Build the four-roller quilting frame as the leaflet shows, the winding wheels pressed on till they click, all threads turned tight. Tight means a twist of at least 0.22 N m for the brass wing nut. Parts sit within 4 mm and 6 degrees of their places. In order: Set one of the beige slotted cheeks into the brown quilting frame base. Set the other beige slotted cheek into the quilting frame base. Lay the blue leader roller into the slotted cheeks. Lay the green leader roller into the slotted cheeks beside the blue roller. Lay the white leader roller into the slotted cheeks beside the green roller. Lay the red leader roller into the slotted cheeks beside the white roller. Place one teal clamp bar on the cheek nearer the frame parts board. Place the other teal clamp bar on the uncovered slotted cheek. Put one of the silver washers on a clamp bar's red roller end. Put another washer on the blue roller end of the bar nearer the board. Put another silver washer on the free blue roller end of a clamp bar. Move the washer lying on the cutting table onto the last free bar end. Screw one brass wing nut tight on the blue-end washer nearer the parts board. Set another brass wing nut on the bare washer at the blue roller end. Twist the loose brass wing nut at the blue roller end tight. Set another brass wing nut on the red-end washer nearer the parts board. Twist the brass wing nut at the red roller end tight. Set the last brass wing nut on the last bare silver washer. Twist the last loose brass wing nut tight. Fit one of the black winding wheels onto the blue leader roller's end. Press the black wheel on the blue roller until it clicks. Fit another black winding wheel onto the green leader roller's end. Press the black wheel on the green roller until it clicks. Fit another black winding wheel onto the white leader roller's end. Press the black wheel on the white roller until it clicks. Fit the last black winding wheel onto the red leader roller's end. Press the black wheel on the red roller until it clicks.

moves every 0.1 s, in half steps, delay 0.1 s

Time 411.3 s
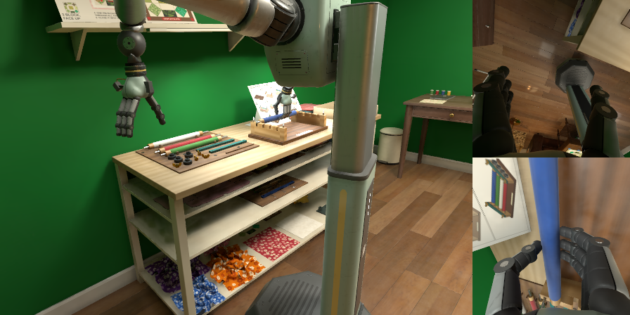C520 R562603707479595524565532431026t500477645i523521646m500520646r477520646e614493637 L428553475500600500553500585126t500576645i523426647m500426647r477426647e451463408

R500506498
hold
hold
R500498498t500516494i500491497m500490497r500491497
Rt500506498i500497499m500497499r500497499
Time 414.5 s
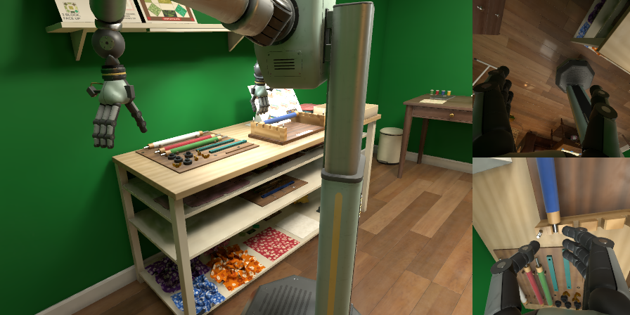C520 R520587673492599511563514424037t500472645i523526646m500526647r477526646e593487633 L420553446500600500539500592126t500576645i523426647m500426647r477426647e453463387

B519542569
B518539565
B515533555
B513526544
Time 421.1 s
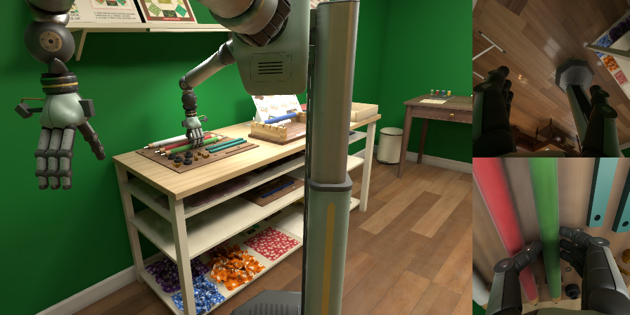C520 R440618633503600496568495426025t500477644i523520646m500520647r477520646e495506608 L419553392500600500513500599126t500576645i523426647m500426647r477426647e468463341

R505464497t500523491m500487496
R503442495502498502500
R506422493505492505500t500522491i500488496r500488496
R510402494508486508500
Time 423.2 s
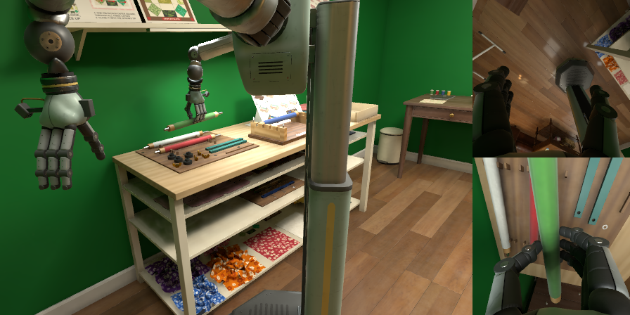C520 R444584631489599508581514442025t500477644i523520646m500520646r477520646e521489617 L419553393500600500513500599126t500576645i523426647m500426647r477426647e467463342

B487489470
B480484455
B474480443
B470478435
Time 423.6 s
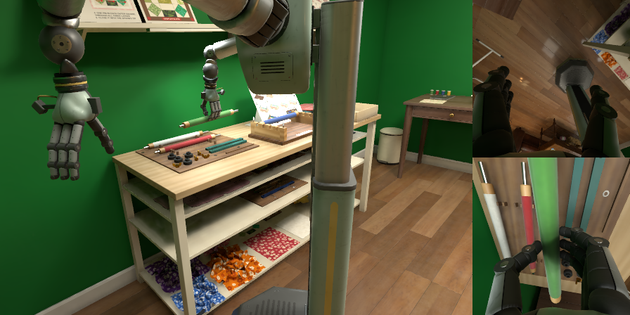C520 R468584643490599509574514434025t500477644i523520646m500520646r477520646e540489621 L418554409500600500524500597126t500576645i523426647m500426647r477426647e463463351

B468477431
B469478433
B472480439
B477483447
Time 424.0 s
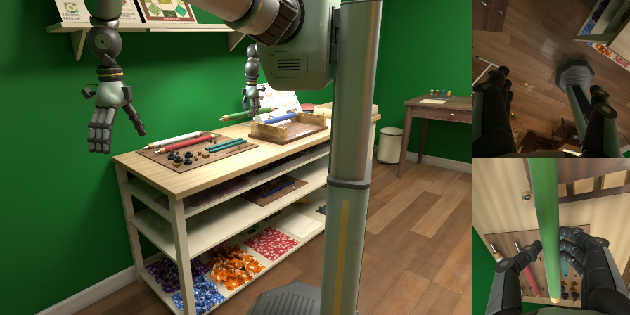C520 R521585662492599511559514420025t500477644i523520646m500520646r477520646e585489625 L425553443500600500543500590126t500576645i523426647m500426647r477426647e455463376

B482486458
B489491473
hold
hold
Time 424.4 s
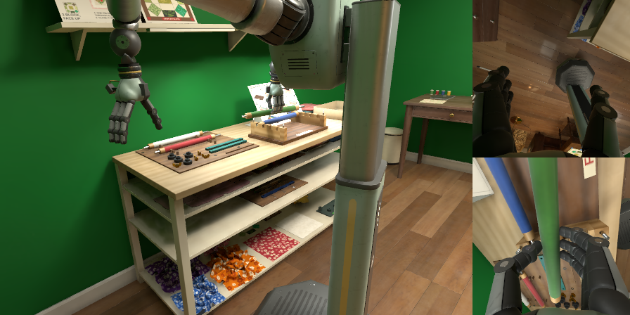C520 R549585666493599512550514415025t500477644i523520646m500520646r477520646e613489622 L430553459500600500552500585126t500576645i523426647m500426647r477426647e453463392

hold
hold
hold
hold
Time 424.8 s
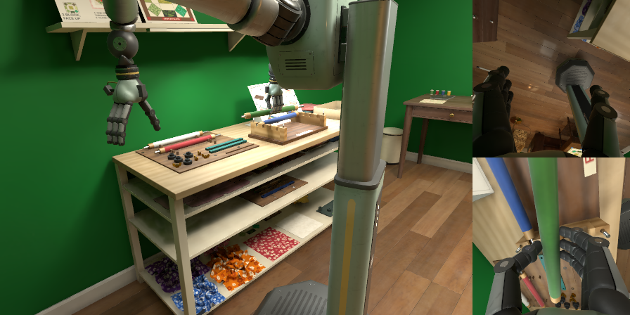C520 R547584666493599512551514415025t500477644i523520646m500520646r477520646e613489622 L428554458500600500552500585126t500576645i523426647m500426647r477426647e453463392

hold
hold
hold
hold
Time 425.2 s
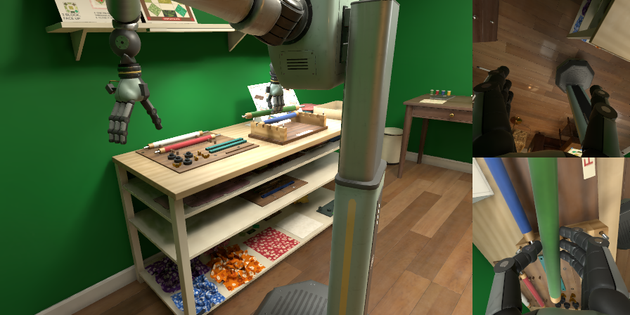C520 R548585666493599512550514415025t500477644i523520646m500520646r477520646e613489622 L429553458500600500552500585126t500576645i523426647m500426647r477426647e453463392

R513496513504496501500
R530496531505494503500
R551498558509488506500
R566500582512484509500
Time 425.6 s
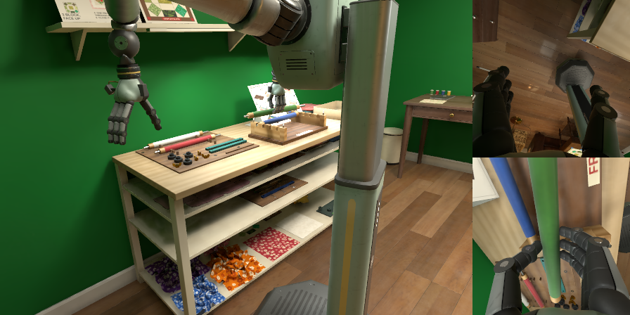C520 R551585671491599514553516417025t500477644i523520646m500520646r477520646e615489621 L429553458500600500552500585126t500576645i523426647m500426647r477426647e453463392

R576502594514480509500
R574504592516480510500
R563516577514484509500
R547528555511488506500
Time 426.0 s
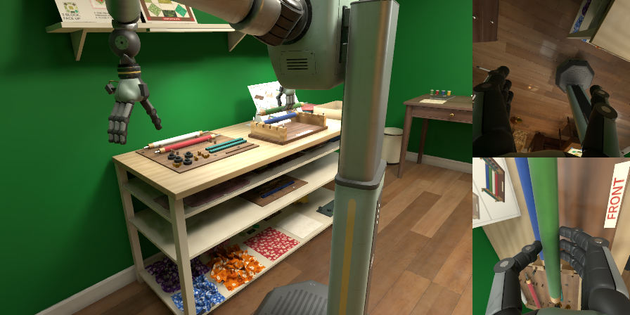C520 R566587691482596521562528427025t500477644i523520646m500520646r477520646e620488619 L429553458500600500552500585126t500576645i523426647m500426647r477426647e453463392

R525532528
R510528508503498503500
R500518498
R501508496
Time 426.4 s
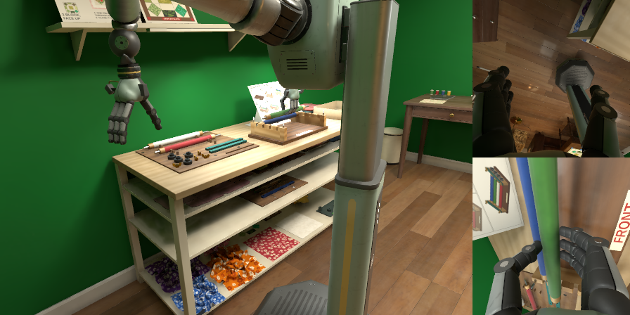C520 R571594697478595523565532431025t500477644i523520646m500520646r477520646e619490620 L429553458500600500552500585126t500576645i523426647m500426647r477426647e453463392

R501502496t500519493i500489496m500489496
hold
hold
hold
hold
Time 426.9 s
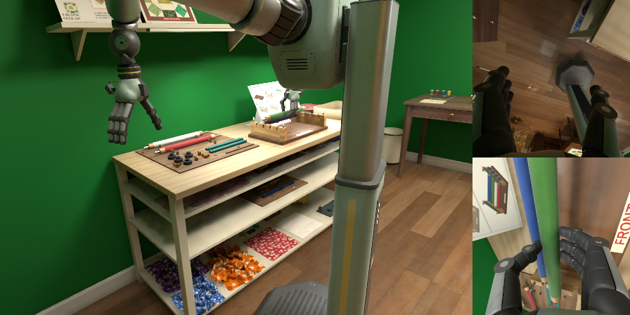C520 R571595697478595524564532431025t500477644i523520646m500520646r477520646e618491620 L429553458500600500552500585126t500576645i523426647m500426647r477426647e453463392

hold
R500494498
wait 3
R501496496
R501500496498500498500
R501508496
R498516498498500500500
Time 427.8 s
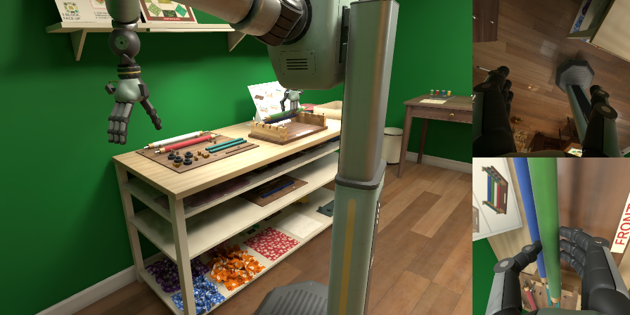C520 R571596697479595523565532430025t500477644i523520646m500520646r477520646e617491620 L429553458500600500552500585126t500576645i523426647m500426647r477426647e453463392

R501524496
R501526496
R503528497
R501524496
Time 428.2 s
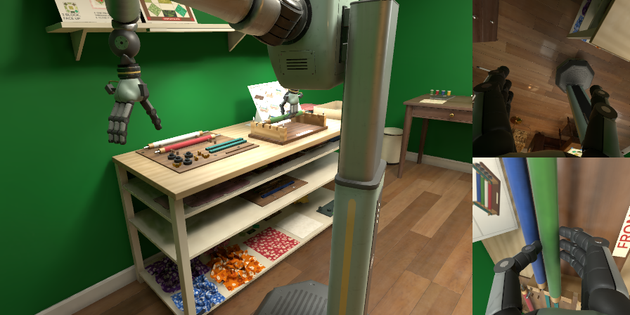C520 R571601697479595522565531430025t500477644i523520646m500520646r477520646e614493621 L429553458500600500552500585126t500576645i523426647m500426647r477426647e453463392

R501516496
R502504498
R501498496
hold
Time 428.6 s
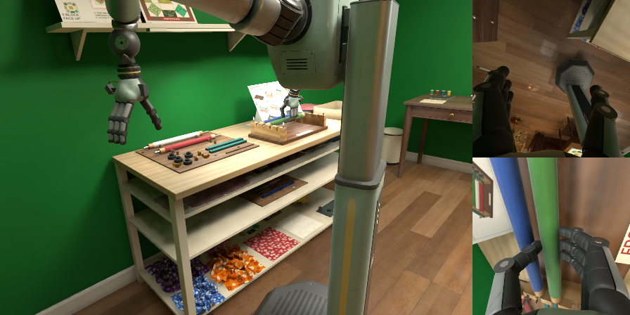C520 R571606697479595522565531430025t500477644i523520646m500520646r477520646e613495622 L429553458500600500552500585126t500576645i523426647m500426647r477426647e453463392

hold
R500500498t500510497i500495498m500494498r500495498
Rt500501500i500500501m500500501r500500501
Rt500499500i500501500m500501500r500501500
hold
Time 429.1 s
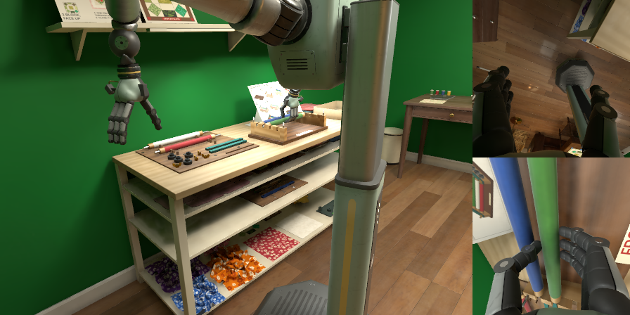C520 R571606697479595522565531430027t500476645i523521647m500521647r477521647e613495622 L429553458500600500552500585126t500576645i523426647m500426647r477426647e453463392

R500502498t500499499i500501499m500501499r500501499
R501500496t500499500m500501500r500501500
R503492495t500497500i500503500m500503500r500503500
R506478493
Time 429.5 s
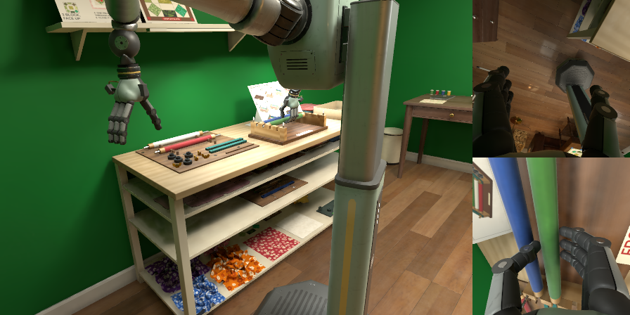C520 R571606697479595522565531430031t500474645i523522646m500522646r477522646e612496622 L429553458500600500552500585126t500576645i523426647m500426647r477426647e453463392

R506458491
R506440489i500503500m500503500r500503500
R498430479500502500500
R487432464498504500500
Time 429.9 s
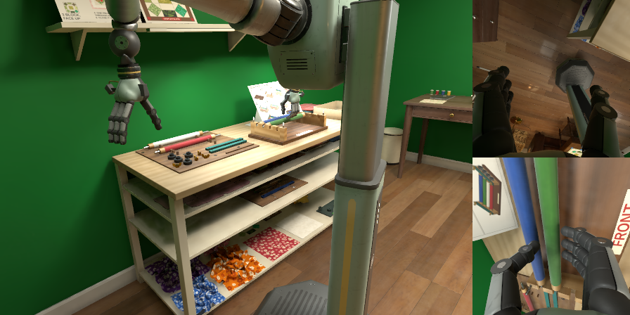C520 R572596695479595523564531430035t500472645i523525646m500525647r477525646e618492620 L429553458500600500552500585126t500576645i523426647m500426647r477426647e453463392

R474454441497508497500
R460472420497512497500
R452486403497516497500
R451492397496518499500
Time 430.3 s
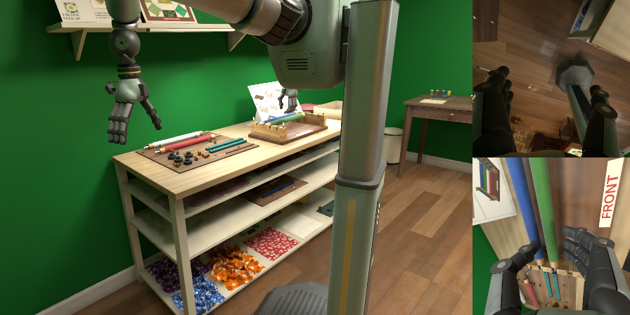C520 R565588682482596522560529425037t500472645i523526646m500526647r477526647e625486617 L429553458500600500552500585126t500576645i523426647m500426647r477426647e453463392

R449496395496518499500
R451498397497516497500
R449498397497516497500
R449496397494518499500
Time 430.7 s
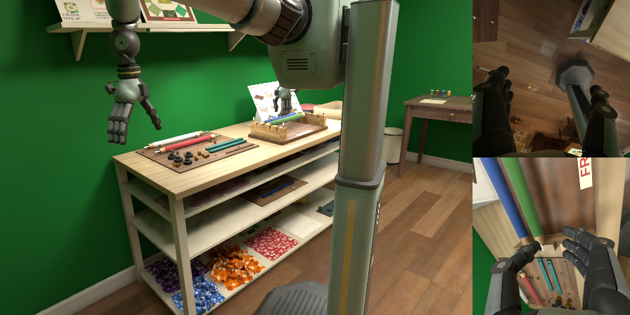C520 R555587659487596523550526417037t500472645i523526646m500526647r477526647e627485616 L429553458500600500552500585126t500576645i523426647m500426647r477426647e453463392

R452496401494516499500
R455498406496514499500
R466498429498512500500
R478498452498508500500
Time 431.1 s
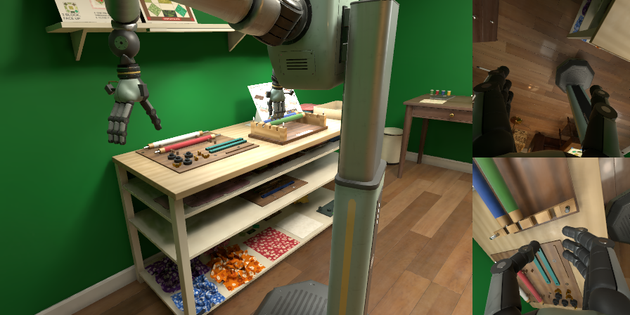C520 R544587639490597522540524412037t500472645i523526646m500526647r477526647e622488619 L429553458500600500552500585126t500576645i523426647m500426647r477426647e453463392

R493498478498504500500
R499500494
hold
hold
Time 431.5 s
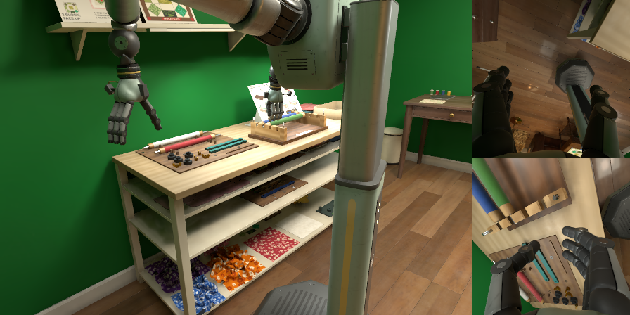C520 R543587635491597522537524410037t500472645i523526646m500526647r477526647e619489620 L429553458500600500552500585126t500576645i523426647m500426647r477426647e453463392

hold
hold
hold
R502500500
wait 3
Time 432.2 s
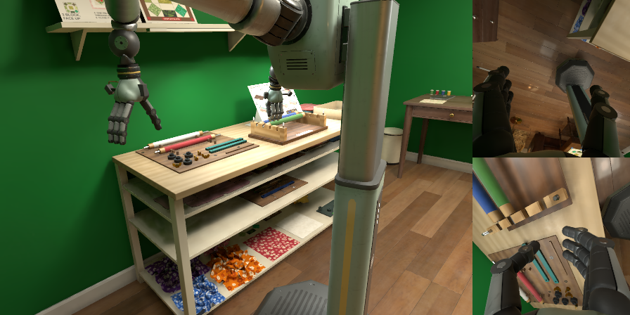C520 R543587635491597521538523410037t500472645i523526646m500526647r477526647e618489620 L429553458500600500552500585126t500576645i523426647m500426647r477426647e453463392

B501500503
B503499511
B505499523
B508499536
B511498548
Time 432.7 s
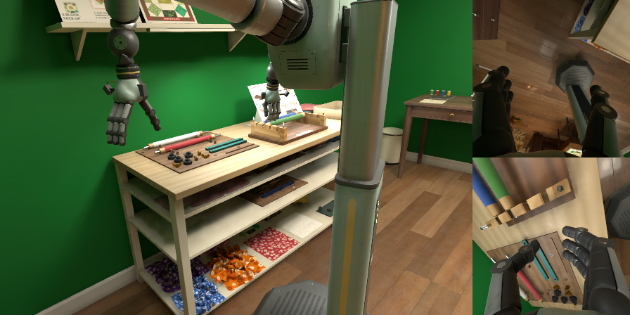C520 R537587635490597521540523412037t500472645i523526646m500526647r477526647e613489622 L429553454500600500549500587126t500576645i523426647m500426647r477426647e455462389

B514498557
R500498498 B516498565
B517498571
B517497576
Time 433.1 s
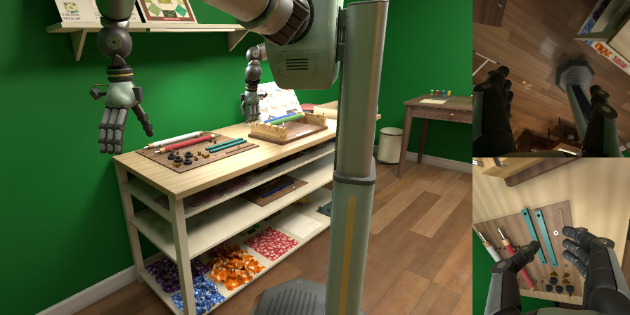C520 R507587632487597519554523419037t500472645i523526646m500526647r477526647e585489631 L430553436500600500534500594126t500576645i523426647m500426647r477426647e467462375

B518498577
B518498578
B517498574
B516498569
